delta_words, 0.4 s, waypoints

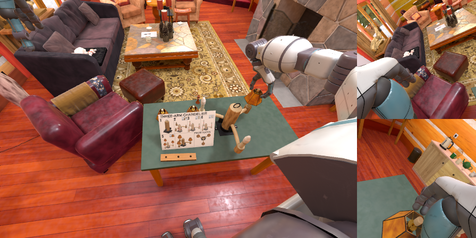R 495 609 661, -3 100 -4, 60 -1 -80, 63, tips 21 16 153, 34 99 155, 10 99 155. L -411 176 426, 0 100 0, 41 0 -91, 119, tips 22 14 152, 30 -130 154, 6 -130 154. Base. Camera 1511, 0 81 59, 100 0 0

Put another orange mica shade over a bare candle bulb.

R left 30 up 60 away 10 ccw 8 open 8t500497500i500505500m500505500 L near 1 tipaway 1 tipleft 1 B500500500
